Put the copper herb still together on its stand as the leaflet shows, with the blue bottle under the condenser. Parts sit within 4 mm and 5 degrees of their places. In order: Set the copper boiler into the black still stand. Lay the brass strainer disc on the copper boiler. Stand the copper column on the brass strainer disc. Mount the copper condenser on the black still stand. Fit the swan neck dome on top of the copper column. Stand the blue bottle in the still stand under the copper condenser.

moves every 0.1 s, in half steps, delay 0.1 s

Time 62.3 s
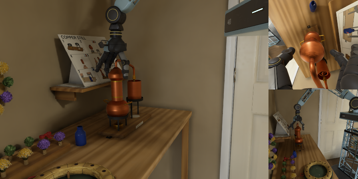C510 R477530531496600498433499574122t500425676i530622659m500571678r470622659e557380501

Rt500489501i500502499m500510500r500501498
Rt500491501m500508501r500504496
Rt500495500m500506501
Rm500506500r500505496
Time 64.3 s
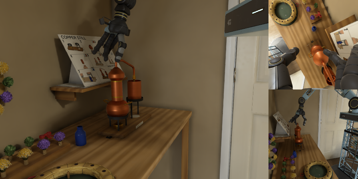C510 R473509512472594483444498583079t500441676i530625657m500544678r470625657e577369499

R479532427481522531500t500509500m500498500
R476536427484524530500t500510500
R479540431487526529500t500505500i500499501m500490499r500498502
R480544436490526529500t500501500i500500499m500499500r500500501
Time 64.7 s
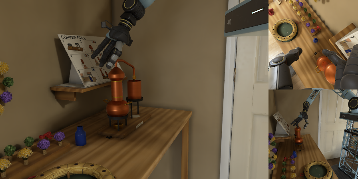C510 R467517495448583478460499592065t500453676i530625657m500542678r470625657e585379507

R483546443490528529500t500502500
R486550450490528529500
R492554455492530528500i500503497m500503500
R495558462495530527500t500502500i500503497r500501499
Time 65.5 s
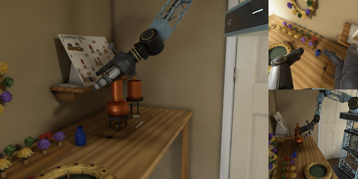C510 R463537479418558498497499600062t500456676i530619662m500542678r470623658e585412522

R507578485503532525500e428622510
R509584489503532525500i500505496e420630501
R508588491503532525500i500503497e412634491
R507592492506532525500e407640479
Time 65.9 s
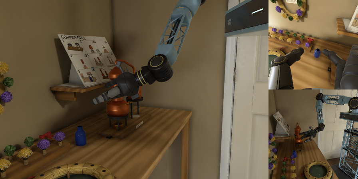C510 R464552477411542518519499598062t500456676i530623658m500542678r470623659e573436524

R504594493509532524500e395642462
R501598494510532522500e382636445
R495596497510530522500e391630436
R485588502511528521500e432630442
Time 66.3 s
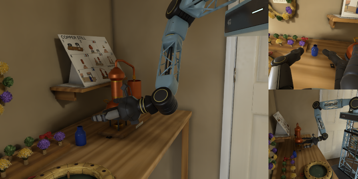C510 R465570476411526538539500592062t500456676i530625657m500542678r470623659e553462518

R475570511510522515500e480614460
R468542518e509570482
R470516519
hold
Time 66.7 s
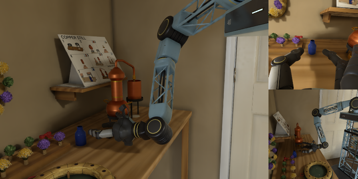C510 R461584478415514551552499585062t500456676i530625657m500542678r470623659e545484509

R495502501
hold
hold
hold
R487502506t500503500m500497500r500502498
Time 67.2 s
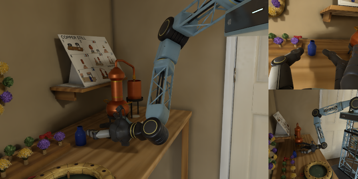C510 R459584480415514552552499585062t500456676i530625657m500542678r470623659e545484509

R470506515t500505500m500493500
R454508521t500505500m500495500
R448510524t500505500m500495500
R446510528t500505500m500495500
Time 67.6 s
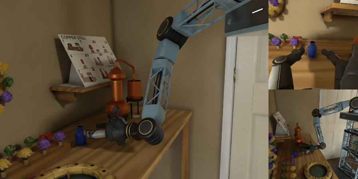C510 R453586482415514552552499585054t500460676i530625657m500537678r470622659e544484509

R446508531t500506500
R453508528t500507498i500498502m500491498r500501499
R463506522t500502500i500501500m500499500r500503497
R479502511t500501500r500504496
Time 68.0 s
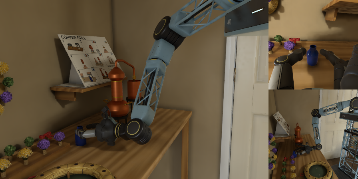C510 R443587488415514552552499585042t500465676i530624657m500531678r470622660e540483507

R492500505
hold
hold
hold
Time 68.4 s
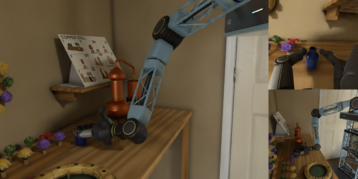C510 R440588490415514552552499585041t500466676i530624657m500531678r470622660e539483506

R500498500t500503500m500497500r500503497
R499496502t500507500m500493500
Rt500510500m500490500
Rt500504500m500497500
Rt500507498i500499501m500490497r500502498
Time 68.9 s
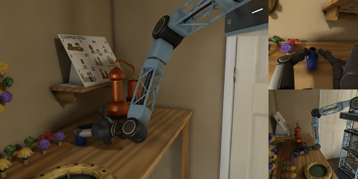C510 R440587490415514552552499585027t500473676i530624657m500524678r470621661e539483507

Rt500516495i500496504m500476491r500499500
Rt500524490i500492506m500465483r500496503
Rt500525489i500491507m500465482r500494504
Rt500525489i500492506m500465482r500495503
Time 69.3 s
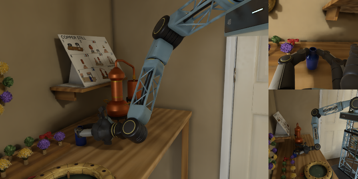C510 R440587490415514552552499585019t500477675i530618663m500519676r470614666e539483507

R500496500i500492505r500497502
R501482498i500492505
R505468496t500524490i500492505r500502499
R522462478i500492505
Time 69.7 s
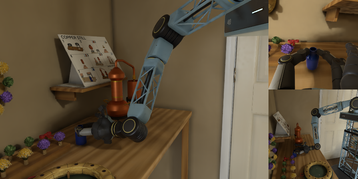C510 R440585490415514552552499585018t500478675i530608669m500519676r470606672e539482507

R544466461500498500500i500492505
R572478447i500492504
R589488449502496501500e531508514
R604496460
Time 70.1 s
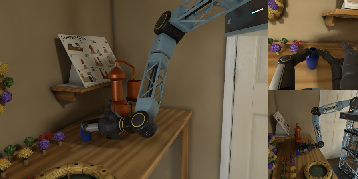C510 R453579481415515550551499586018t500478675i530598675m500519676r470608670e543478510

R609498482501496503500t500523490i500497501
R612498507499496502500
R610498527
R606496545502496501500
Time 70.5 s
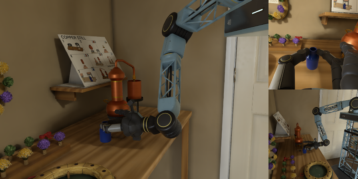C510 R475579480413515548548499587018t500478675i530595676m500519676r470608670e553477515

R601496557
R594494569
R588496574500498500500
R581496582
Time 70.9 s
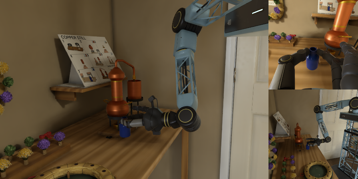C510 R495578493412514546547499589018t500478675i530595676m500519676r470608670e566469521

R575496588500498500500
R567496594500498500500
R559498599500498500500
R553500602500498500500
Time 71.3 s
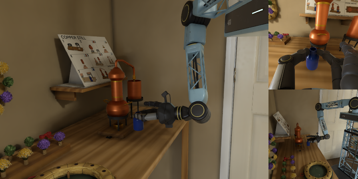C510 R508577509412514545545499589018t500478675i530595676m500519676r470608670e574462524

R547500603500498500500
R543502606500496500500
R542504608
R540506608501496498500
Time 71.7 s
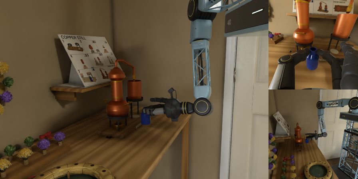C510 R517577530410514542543500591018t500478675i530595676m500519676r470608670e581455526

R538506607501496498500
R534506610500494500500
R531508607500496500500
R520508599501496498500
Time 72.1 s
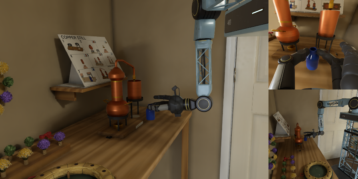C510 R525579553409513538539500592018t500478675i530595676m500519676r470608670e586453526

R507508581501498498500
R488504554
R477502530
R479498511
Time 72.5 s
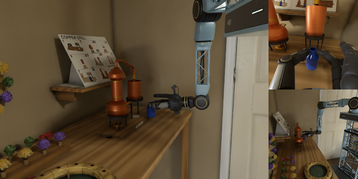C510 R526580567408514536537499593018t500478675i530595676m500519676r470608670e588456526

R489498503500500500500
hold
hold
hold
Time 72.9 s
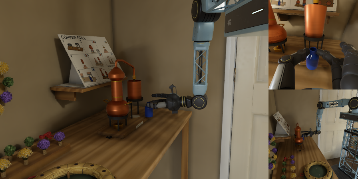C510 R524580568408514536537499593018t500478675i530595676m500519676r470608670e586456526

R484500504
R468502511
R450504517
R447506517
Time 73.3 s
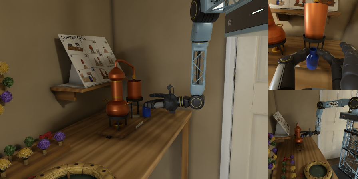C510 R518581570408514536536499593018t500478675i530595676m500519676r470608670e583457526

R449502518
R456502518
R460502520
R462502517
